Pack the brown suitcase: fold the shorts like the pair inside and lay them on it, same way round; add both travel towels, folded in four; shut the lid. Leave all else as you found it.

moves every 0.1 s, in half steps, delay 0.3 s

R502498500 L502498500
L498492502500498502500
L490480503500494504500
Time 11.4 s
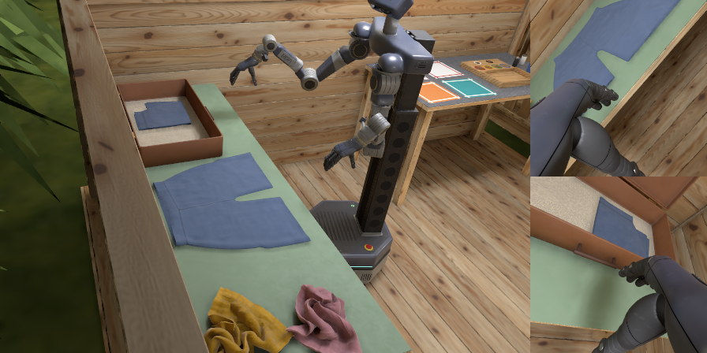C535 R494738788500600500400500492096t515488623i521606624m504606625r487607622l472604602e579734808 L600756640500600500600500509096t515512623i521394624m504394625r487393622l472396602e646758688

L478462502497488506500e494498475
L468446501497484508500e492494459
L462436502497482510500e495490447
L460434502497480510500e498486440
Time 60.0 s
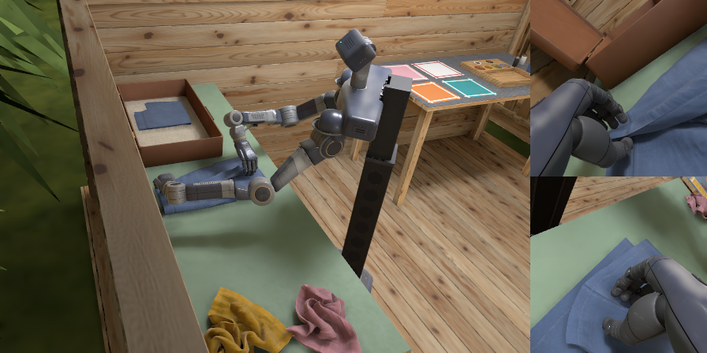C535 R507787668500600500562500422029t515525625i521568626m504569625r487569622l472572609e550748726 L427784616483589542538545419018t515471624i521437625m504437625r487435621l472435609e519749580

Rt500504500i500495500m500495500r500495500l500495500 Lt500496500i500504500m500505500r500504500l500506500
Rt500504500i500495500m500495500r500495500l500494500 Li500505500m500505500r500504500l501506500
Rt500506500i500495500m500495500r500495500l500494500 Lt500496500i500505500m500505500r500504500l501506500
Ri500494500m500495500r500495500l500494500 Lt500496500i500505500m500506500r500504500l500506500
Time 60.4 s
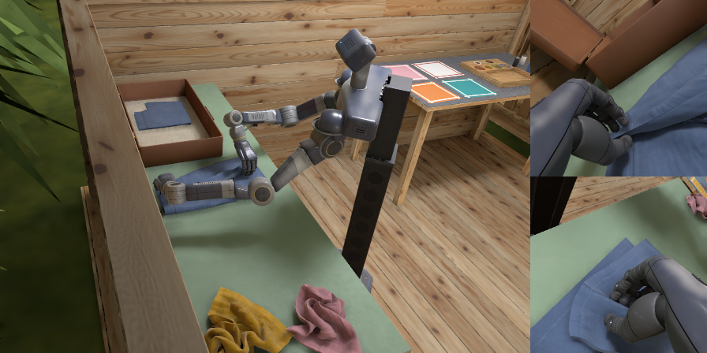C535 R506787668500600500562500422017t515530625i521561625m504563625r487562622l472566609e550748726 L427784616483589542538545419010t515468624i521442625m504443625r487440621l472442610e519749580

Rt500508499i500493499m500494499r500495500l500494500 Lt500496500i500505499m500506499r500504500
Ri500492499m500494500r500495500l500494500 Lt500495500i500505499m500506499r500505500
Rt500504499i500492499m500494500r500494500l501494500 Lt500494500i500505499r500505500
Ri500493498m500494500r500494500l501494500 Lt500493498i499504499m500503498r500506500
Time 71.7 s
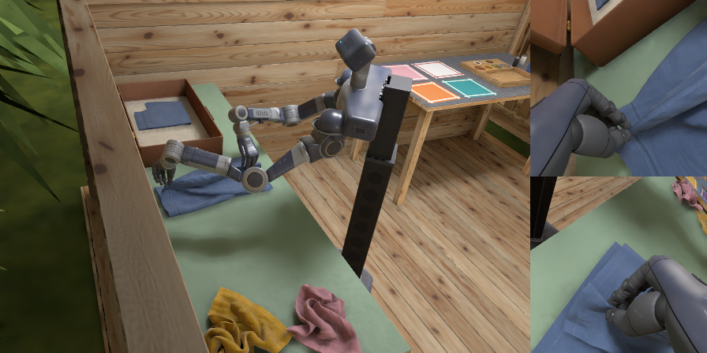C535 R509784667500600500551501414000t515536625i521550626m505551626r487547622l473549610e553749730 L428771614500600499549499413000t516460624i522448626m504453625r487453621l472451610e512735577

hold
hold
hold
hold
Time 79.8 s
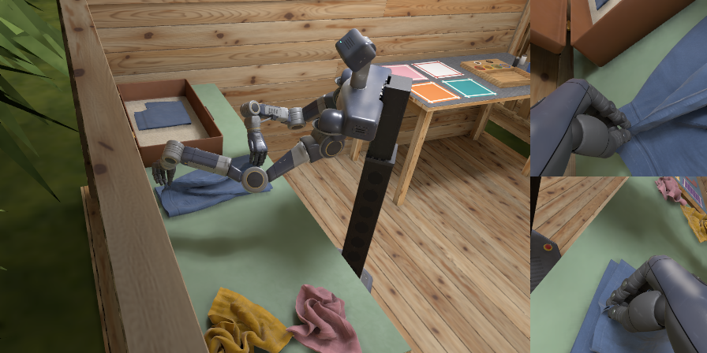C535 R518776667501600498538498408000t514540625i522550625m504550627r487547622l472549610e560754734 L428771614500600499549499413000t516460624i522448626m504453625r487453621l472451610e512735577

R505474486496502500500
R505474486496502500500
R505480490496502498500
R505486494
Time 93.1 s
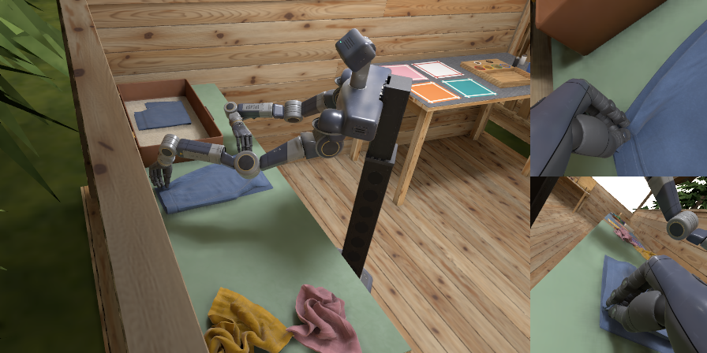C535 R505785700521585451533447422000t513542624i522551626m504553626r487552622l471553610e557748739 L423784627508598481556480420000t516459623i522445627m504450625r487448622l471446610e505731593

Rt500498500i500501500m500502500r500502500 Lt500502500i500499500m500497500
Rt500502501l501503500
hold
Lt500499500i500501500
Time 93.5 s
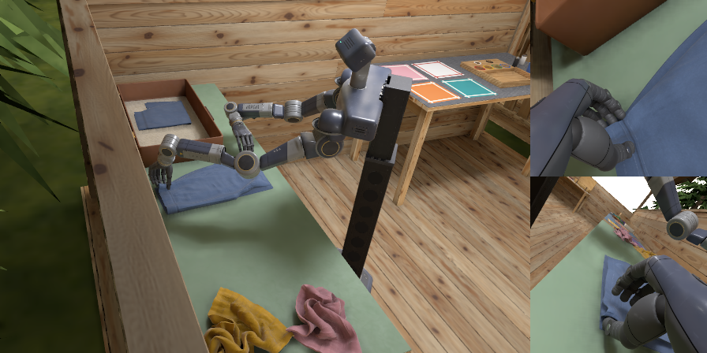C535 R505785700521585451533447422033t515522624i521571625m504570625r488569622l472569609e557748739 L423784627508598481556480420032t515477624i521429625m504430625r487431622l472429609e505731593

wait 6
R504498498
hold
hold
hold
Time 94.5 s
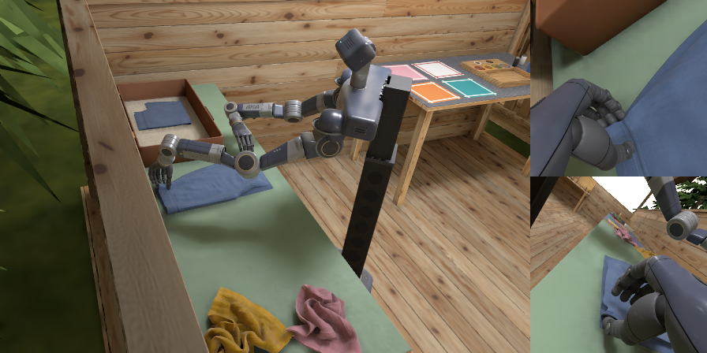C535 R505785700521585451533447422030t515524625i521570625m504569625r487570622l473572609e557748739 L423784627508598481556480420030t515476624i521431625m504431625r488431622l472428609e505730593

R502492504 L502490502
R499484510502500500500 L502482504502500502500
R499474512506502503500 L501472506504498502500
R499466510510506503500 L504468502506496503500
R501462506514512501500 L506462501508494505500
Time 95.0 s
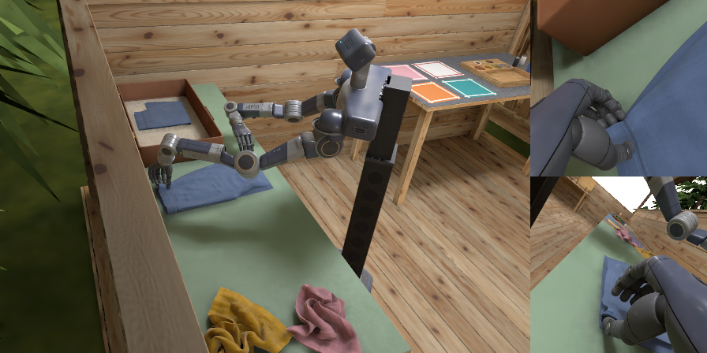C535 R505784701521585452533447422030t515524625i521570625m504569625r487570622l473572609e557748739 L422783627508598481556480420030t515476624i521431625m504431625r488431622l472428609e505730593

R506460501516516502500e521500528 L508464499508490505500
R508458497518518502500 L510464499508486505500
R506458497518518500500 L512466499510486505500
R506458497518518500500 L516468498510488505500e513510469
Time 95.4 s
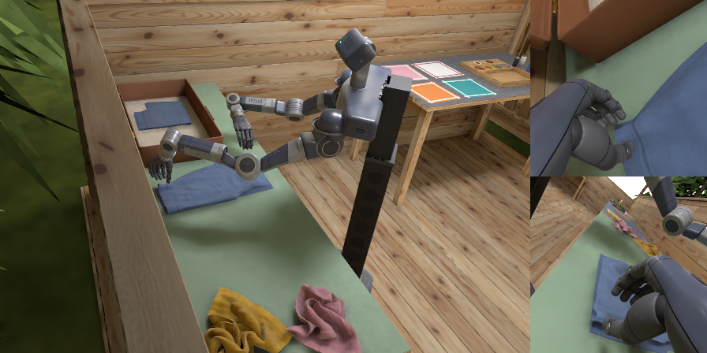C535 R505776703516590459527456414030t515524625i521570625m504569625r487570622l473572609e561747745 L423775628505599487561486422030t515476624i521431625m504431625r488431622l472428609e506731589

R508458497518518500500 L519468494508488505500e513510471
R510456497518518500500 L523468492508488505500e514516475
R511458495516518500500 L523470492508488503500e516516477
R509466495512514501500 L521476492508490503500
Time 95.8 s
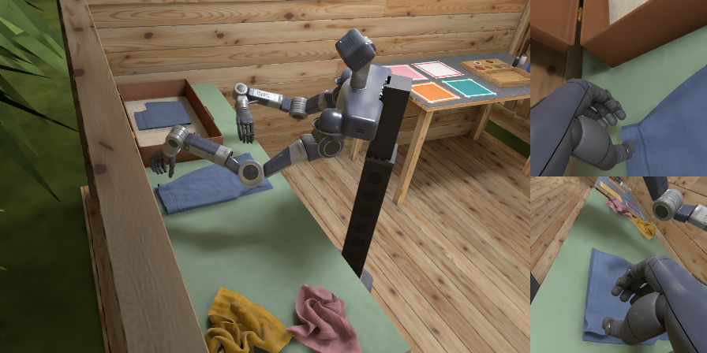C535 R505768703511595469516468407030t515524625i521570625m504569625r487570622l473572609e564747748 L425769627503600493568493427030t515476624i521431625m504431625r488431622l472428609e509734583

R506476497510508501500 L515484493506494503500
R504486498 L508490497
R502496500500502500500
hold
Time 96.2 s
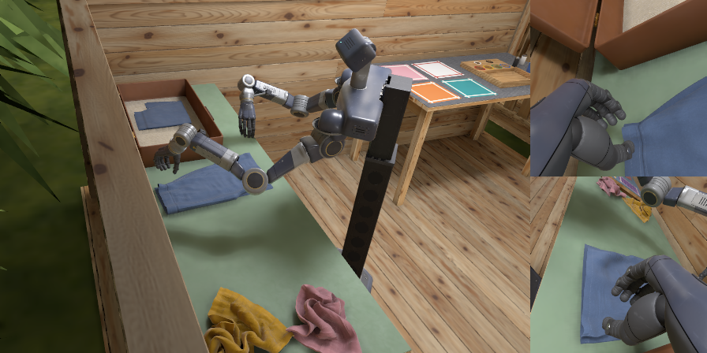C535 R507759702508598480504480402030t515524625i521570625m504569625r487570622l473572609e566745752 L429763626500600500574500433030t515476624i521431625m504431625r488431622l472428609e513738577

R504500500500500500500
hold
B502497506
B505493518
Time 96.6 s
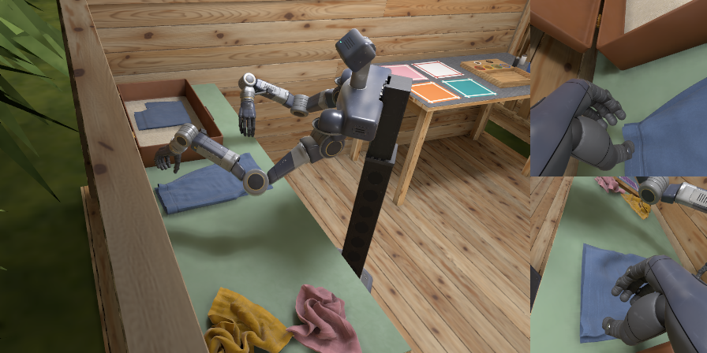C535 R507759702508598480503480402030t515524625i521570625m504569625r487570622l473572609e566745752 L429762626500600500574500433030t515476624i521431625m504431625r488431622l472428609e513738577

B509488531
B512483541
B515478551
B518475560
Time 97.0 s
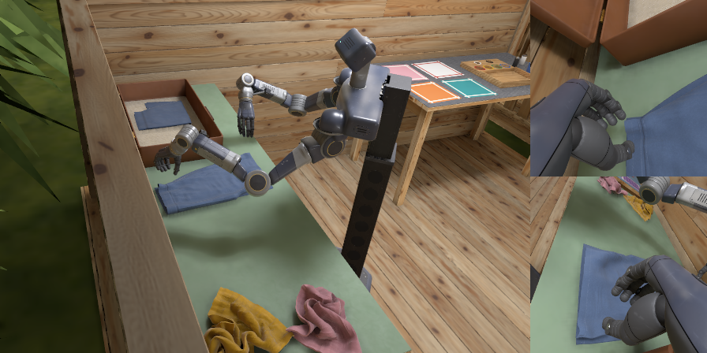C535 R505759700509598481507480402030t515524625i521570625m504569625r487570622l473572609e563745752 L430762621500600500577500436030t515476624i521431625m504431625r488431622l472428609e514738576

B520473567
B521472572
B522471574
B523471575
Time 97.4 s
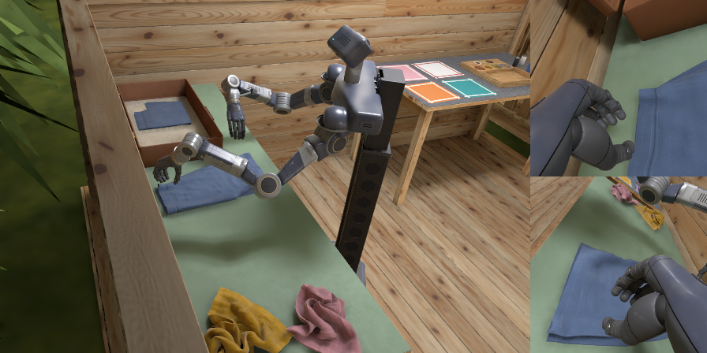C535 R493759694512598482523480405030t515524625i521570625m504569625r487570622l473572609e544745754 L432762603500600500586500449030t515476624i521431625m504431625r488431622l472428609e523738573

B522471574
B521472570
B519474564
B517477557
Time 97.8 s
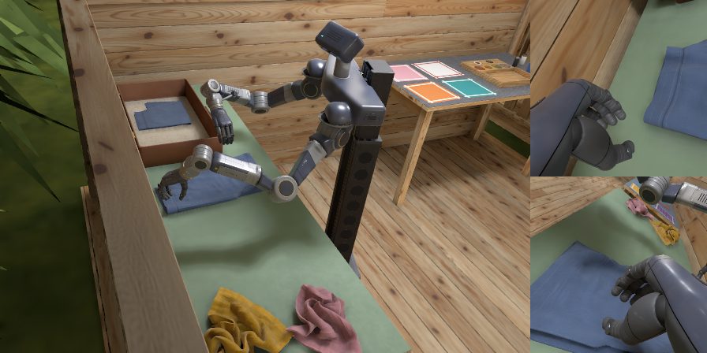C535 R480759681515598486545480413030t515524625i521570625m504569625r487570622l473572609e516745751 L441762579500600500596500470030t515476624i521431625m504431625r488431622l472428609e536738570

B514481548
B511485538
B507490526
B504494514
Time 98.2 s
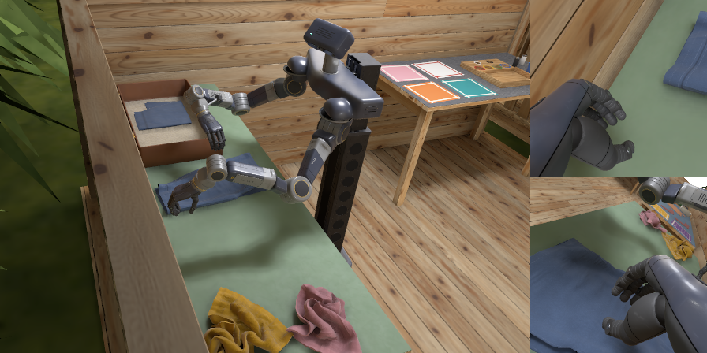C535 R471759668518598489560480423030t515524625i521570625m504569625r487570622l473572609e492745744 L452762561500600500599500489030t515476624i521431625m504431625r488431622l472428609e548738570

hold
hold
hold
hold
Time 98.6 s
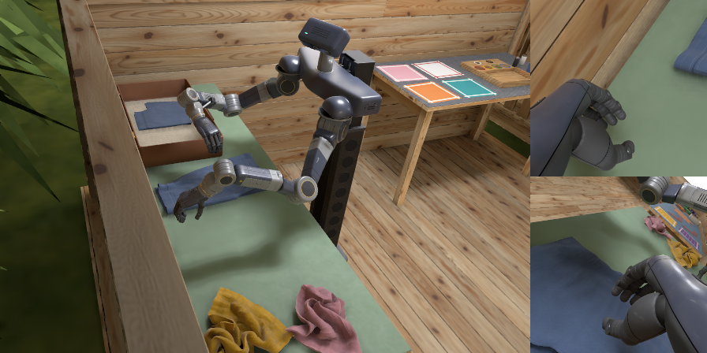C535 R469759663519598490566480427030t515524625i521570625m504569625r487570622l473572609e482745739 L457762555500600500600500496030t515476624i521431625m504431625r488431622l472428609e553738571

hold
hold
R502492502e498490498 L502490502e498490502
R502478502e498478498 L502478502e498478502
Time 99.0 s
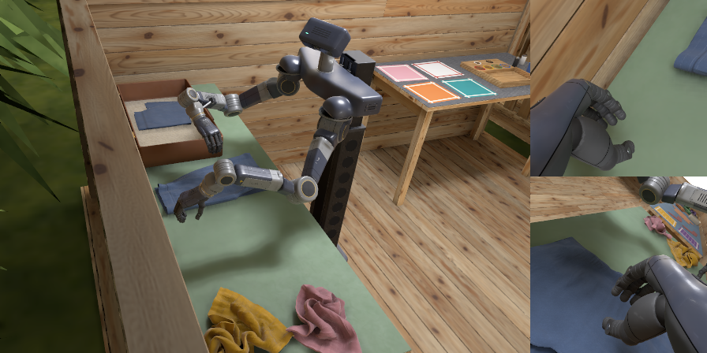C535 R469759663519598490565480427030t515524625i521570625m504569625r487570622l473572609e482745739 L457762555500600500600500496030t515476624i521431625m504431625r488431622l472428609e553738571

R502464502e498464498 L502464502e496464500
R502454502e498458498 L504452502e496456500
R502448502e496454498 L504446500e494452499
R504452502e496456498 L502452500e496456500
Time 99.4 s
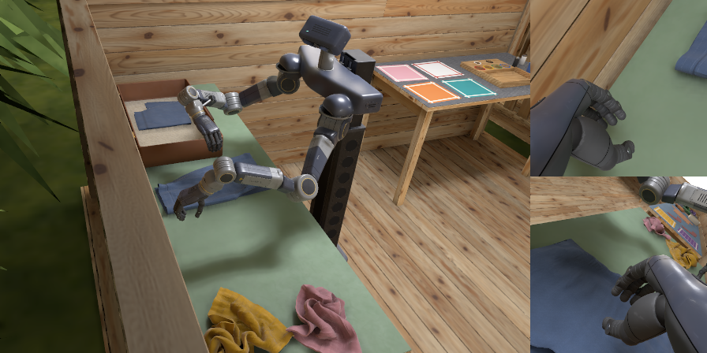C535 R469756663519598490565480427030t515524625i521570625m504569625r487570622l473572609e482743739 L457759555500600500600500496030t515476624i521431625m504431625r488431622l472428609e553736571

R502458500e498460498 L500458502e496460502
R502462500e498460498 L502460502e496460502
R502462502e500460498 L502460502e496460502
R502460502e500460498 L502458502e496458502
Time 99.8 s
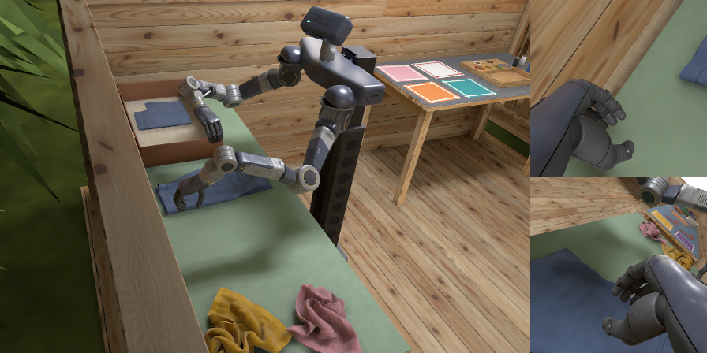C535 R469745663519598490565480427030t515524625i521570625m504569625r487570622l473572609e482734739 L458749555500600500600500496030t515476624i521431625m504431625r488431622l472428609e553726570

R502458502e498458498 L502458502e496458502
R502460502e498460498 L502460502e498458502
R502462502e500460498 L502462502e498460502
R502466502e500460498 L502464502e498460502
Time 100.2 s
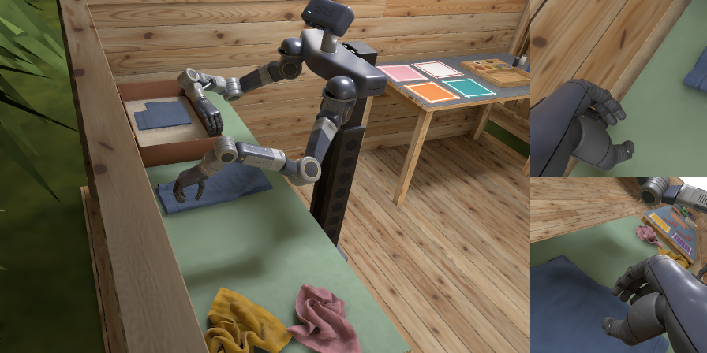C535 R469736663519598490565480427030t515524625i521570625m504569625r487570622l473572609e482725739 L457740555500600500600500496030t515476624i521431625m504431625r488431622l472428609e553718570

R502474502e502466500 L502474502e498466502
L502488502
hold
hold
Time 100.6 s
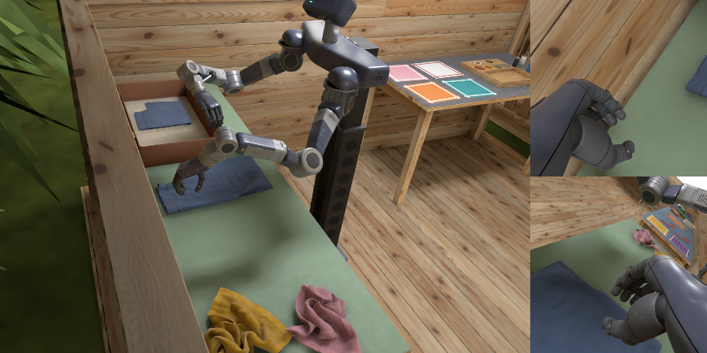C535 R469728663518598490565480427030t515524625i521570625m504569625r487570622l473572609e482716739 L457732555500600500600500496030t515476624i521431625m504431625r488431622l472428609e553709571

hold
hold
R502498502500506500500t500497499i500502500m500503500r500503500l500503500 L507498511t500504500i500496500m500496500r500496500l500497500
R502502502500512500500t500489499i500511500m500511500r500511500l500511500 L512502521500498500500t500512500i500488500m500488500r500487500l500488500
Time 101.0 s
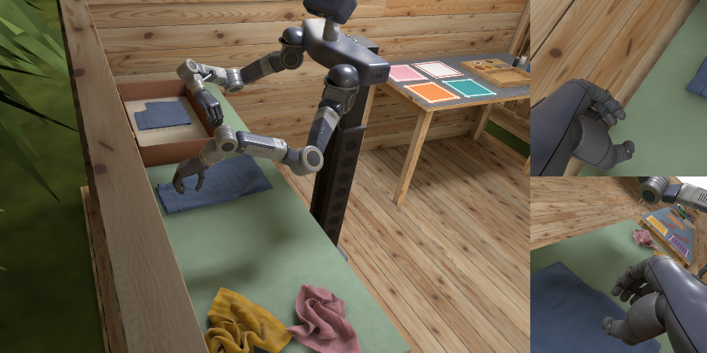C535 R469728663519598490565480427030t515524625i521570625m504569625r487570622l473572609e482714739 L457731555500600500600500496030t515476624i521431625m504431625r488431622l472428609e553707571

R502506504502520500500t500481500i500519500m500519500r500518500l500516500 L517506534502496500500t500520500i500480500m500480500r500482500l500481499
R501510506502526500500t500479500i500520500m500520500r500517500l500516498 L520510544502496500500t500520500i500481500m500481500r500483500l500482498
R503512506502528500500r500513499 L521512548500496500500r500487500
R503514506504528500500l500505499 L521512548500494500500
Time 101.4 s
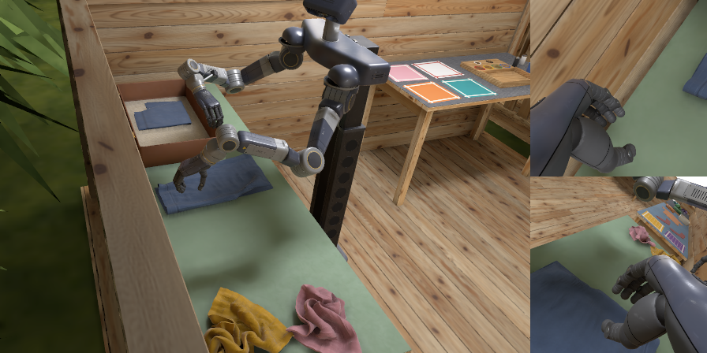C535 R469728663518598489561480423044t515518624i521576626m504576625r487577622l472579610e483715740 L459732558500600500600500497045t515483624i521423626m504423625r488422622l472420609e554709571

R502514504504528500500t500498500 L521514548502494500500
R502516504502528500500 L522516546502496500500
R502518504502528500500l500502499 L522518544502496500500
R502520504502528500500 L522518546502496500500
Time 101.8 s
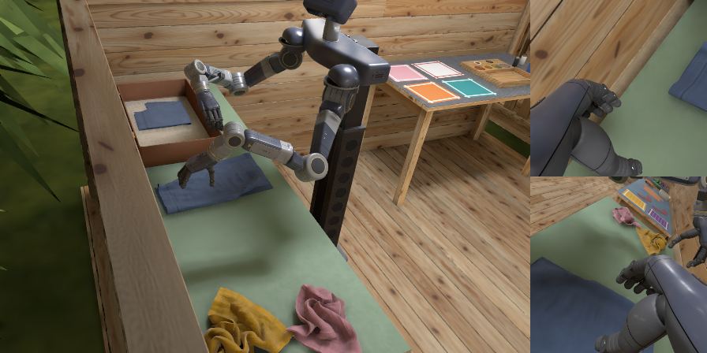C535 R469732664515598488543483411078t515500624i521593626m504593625r487593621l472593608e488720745 L463735568500600501600500501077t515500624i521407625m504407625r488406622l472405607e559715573

R502520504502528500500e527520515 L522520546502496500500
R504520502502528500500e527518515 L522520544502496500500
R504522502502528500500l500499500 L522522544502496500500
R504524504504528500500 L522522544500496500500
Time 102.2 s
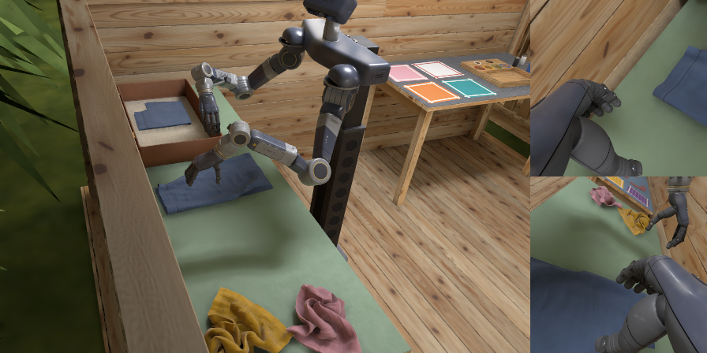C535 R469736665513598487522484404078t515500624i521593626m504593625r487593621l472595607e494726748 L467739578499600502600501504078t515500624i521407625m504407625r488406622l472405607e563722577

R502524504504528500500l500501500 L520522544500496500500
R502524502502528500500l500501500 L520522542502494500500e518522520
R502526502502528500500 L522524542502494500500e520522522
R504528502504528500500 L522526542502496500500e518526526
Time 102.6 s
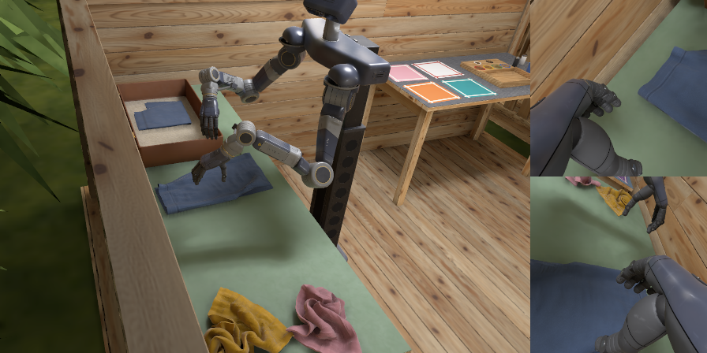C535 R469741665510599487501487401078t515500624i521593626m504593625r487593621l472594607e501731750 L472744588499600503600501507078t515500624i521407625m504407625r488406622l472405607e567728582

R504528502504528500500 L520526544502496500500e517526530
R504526502502528502500 L520526542502496500500e517524532
R502526502502528500500 L520526542502496500500e519524534
R504528500504528498500 L522526544502494500500e521526536
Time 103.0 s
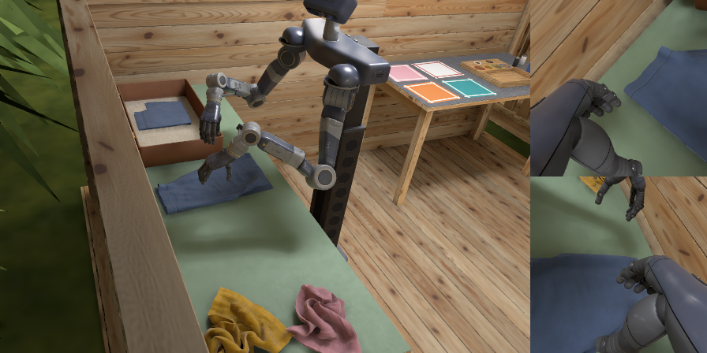C535 R469747665507599487479489403078t515500624i521593626m504593625r487593621l472595607e509736751 L476750597498600504599501512078t515500624i521407625m504407625r488406622l472405607e571734587

R502530502504528498500 L522526546502494500500e522526540
R502532502502528498500 L524528547502496500500e524526545
R504536502502528498500 L524530547502496500500e527524551
R504538500504528498500 L524532547502494500500e529524557
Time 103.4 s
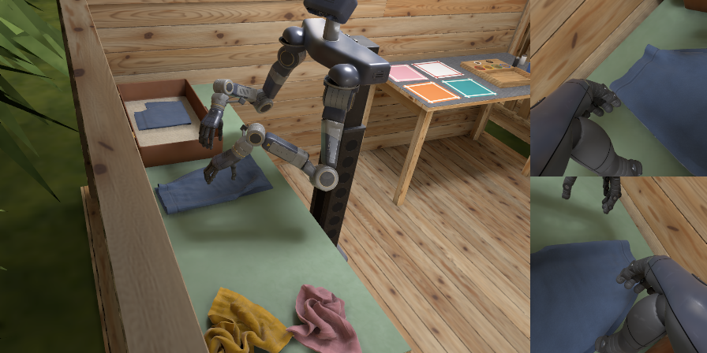C535 R469754666505599488458491409078t515500624i521593626m504593625r487593621l472595607e518741749 L480756607498600506599501516078t515500624i521407625m504407625r488406622l472405607e576740595

R504540500504528498500 L524536543502494500500e530524565
R504542500502528498500 L520538538502494500500e531522575
R502546502502528498500 L517542534502494500500e529516589
R500550502504526498500 L515548528504496500500e527512615
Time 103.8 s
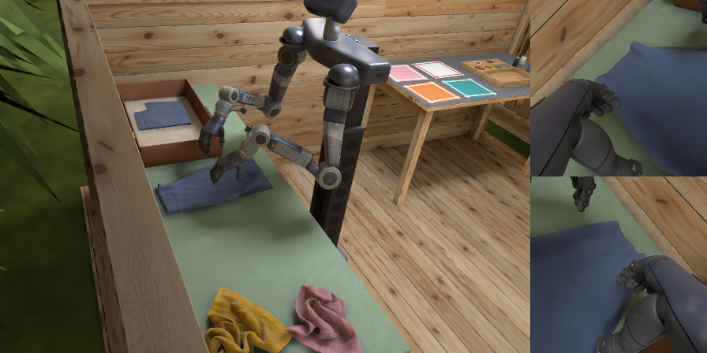C535 R469762666505599489440494421078t515500624i521593626m504593625r487593621l472595607e528746745 L485763617497600507598501520078t515500624i521407625m504407625r488406622l472405607e582745607

R502558500502520498500 L510554521502498502500e516502640
R504562500502514500500 L507558515500498502500e508492625
R502554500502508500500 L505552511e504488579
R502540500500504500500 L506540505e502492538
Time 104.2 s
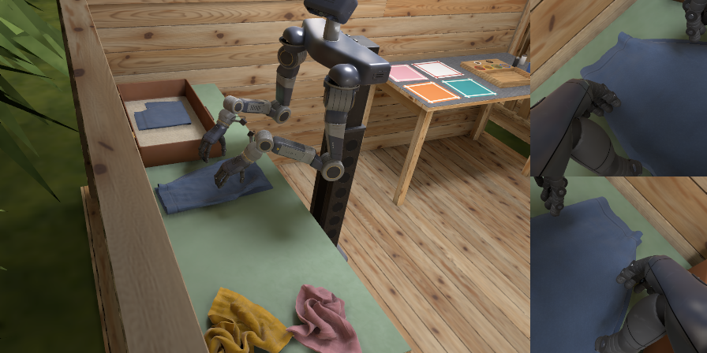C535 R469773666504599490425497434078t515500624i521593626m504593625r487593621l472595607e539749739 L488773623496599510597502523078t515500624i521407625m504407625r488406622l472405607e588749629

R502520500 L504522500e501496514
R502506500 Le500500502
L502500500
hold
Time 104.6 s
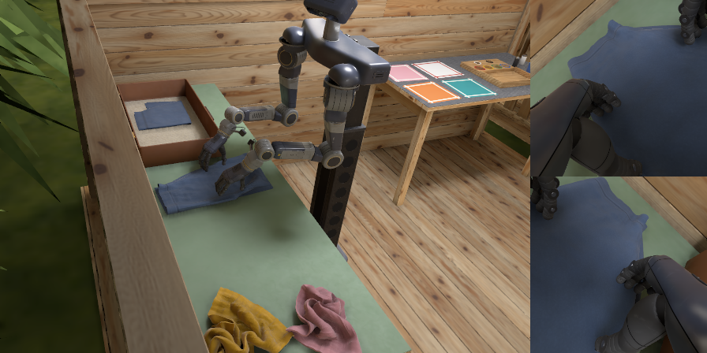C535 R469784666504599490421498439078t515500624i521593626m504593625r487593621l472595607e547749734 L489784625496599510597502524078t515500624i521407625m504407625r488406622l472405607e589748648

hold
R502500500 L500500502
R500502502 L500504502
R500506504 L500508502
R500508504 L500508504
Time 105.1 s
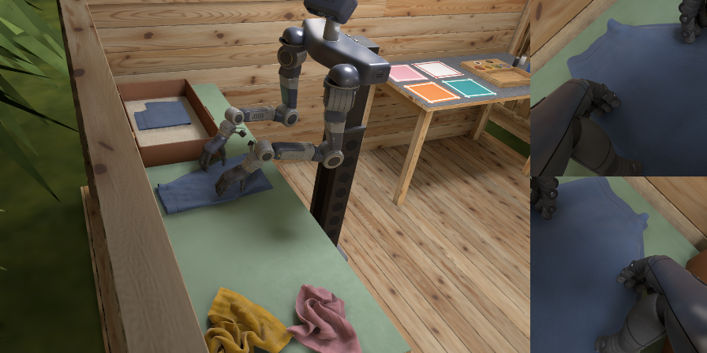C535 R469784666504599490421497439078t515500624i521593626m504593625r487593621l472595607e548750733 L489784625496599509597502524078t515500624i521407625m504407625r488406622l472405607e590747649

R500506504 L500508504
R500504504500502500500 L500506504
hold
hold
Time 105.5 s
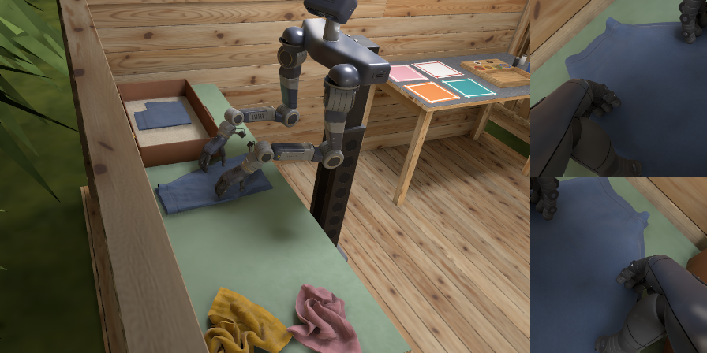C535 R469786666504599490421497439078t515500624i521593626m504593625r487593621l472595607e549750733 L488786626496599509597502524078t515500624i521407625m504407625r488406622l472405607e590748648

R502500500
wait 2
L502500500500500498500
R502502500
R502506500 L502504500500500500500
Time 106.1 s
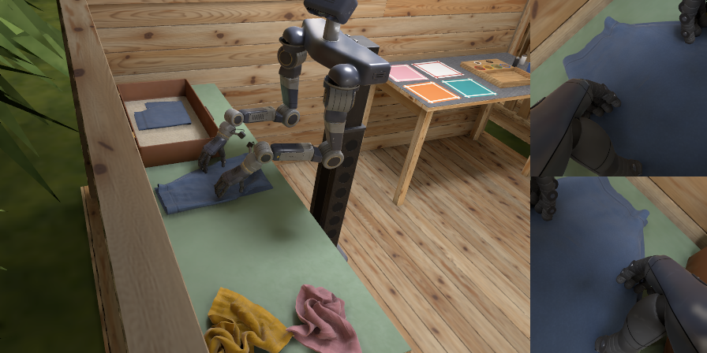C535 R469786667504599490421497439078t515500624i521593626m504593625r487593621l472595607e549750732 L488787626496599509597502524078t515500624i521407625m504407625r488406622l472405607e590748648

R502508500
R502510500 L502504500
R502512500 L502504500
R504512498 L502504500m500499500
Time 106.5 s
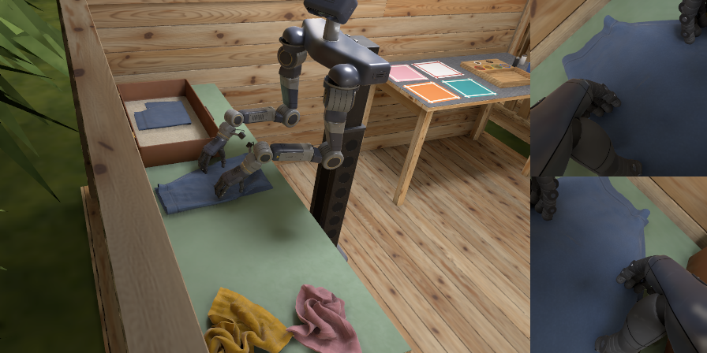C535 R469787667504599490421497439078t515500624i521593626m504593625r487593621l472595607e549750732 L488787626496599510597501524078t515500624i521407625m504407625r488406622l472405607e589748648

L502506500
Rt500501500m500501501 L500506502
R502510500 L500506502
L502508500
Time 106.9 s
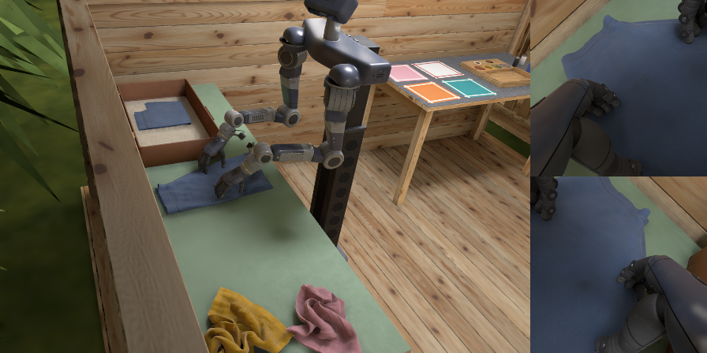C535 R468788667504599490420497439078t515500624i521593626m504593625r487593621l472595607e549749732 L488788626496599509597502524078t515500624i521407625m504407625r488406622l472405607e590748648

Lt500499500m500499501
Rt500501501
Lr500501499
Rt500502501
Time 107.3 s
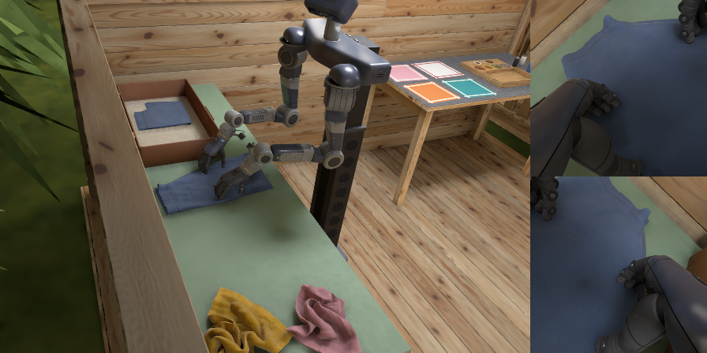C535 R469788667504599490421497439078t515500624i521593626m504593625r487593621l472595607e549750732 L488788626496599509597502524078t515500624i521407625m504407625r488406622l472405607e590748648

hold
Rt500501500r500498500l500498501 Lt499499501
R502510498t500505500i500497500m500498500r500495500l500495502
Rt500510501i500495501m500497500 Lm500499501
Rt500513501i500493501m500496500r500496500 Lr500500501
Rt500510500i500496500l500498500 Lt500501500m500500501r500502501l500502501
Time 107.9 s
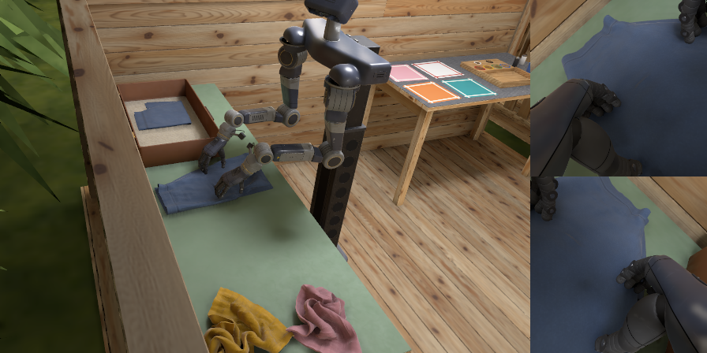C535 R469788667504599490421497439078t515500625i521593626m504593625r487592621l472594607e549750732 L488788626495599509597502524078t515500625i521407625m504407625r488406621l472405607e590748648

Rt500507500i500499499 Lt500496500i500503500m500502500r500506500l500505502
Rt501514500i500496500m500495500r500498500l500499500 L500510502t500485501i500509501m500505500
Rt502532496i500485499m500489499r500497500l500498500 Lt501467498i500517500m500509499
Rt503549489i499476497m500484498r500496500l500497500 Lt503451491i499525498m500515499r500503500l500502500
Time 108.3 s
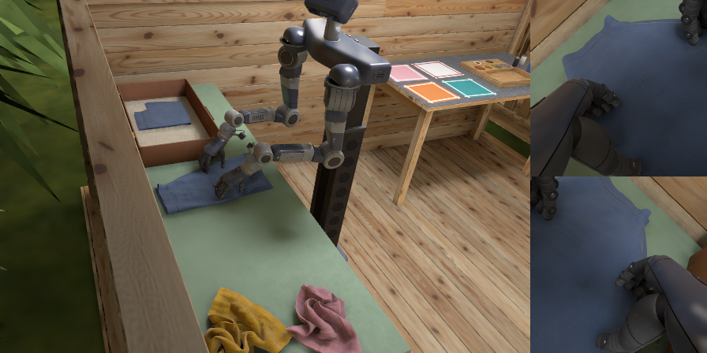C535 R469787667504599491421498439070t515504625i521587626m504591625r487588621l472589609e549750733 L488788626496599509597502524077t515499625i521407625m504407626r488407622l472406608e590748648

Rt504546485i499475495m500482498r500493500l500493500 Lt504455487i499522496m500515498r500505500l500504500
Rt503533485i500477493m500479497r500486500l500486500 L500508498t504464482i500526492m500525496r500512500l500512500
R502508502t502517492i500480494m500481498r500483500l500484500 Lt502480488i500522493m500523496r500519500l500518500
R504508502t501514493i500480494m500485498r500486500l500487500 L504506500t501485492m501518497r500517500l500517500
